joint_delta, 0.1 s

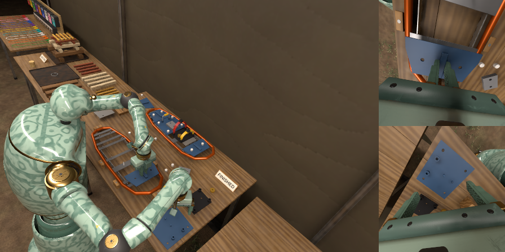R joints 102 66 -75 102 -134 128 96, 511 -372 933, 0 0 -100, -96 27 0, 110. L joints 117 -7 -96 87 134 -100 56, 427 -114 904, 0 0 -100, 92 39 0, 13. Torso joints 202. Base. Camera 283 -866 1829, 33 71 -62, 94 -33 12

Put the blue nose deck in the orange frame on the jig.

R500500500499500499499500 L485510490520478514503487 B500500500
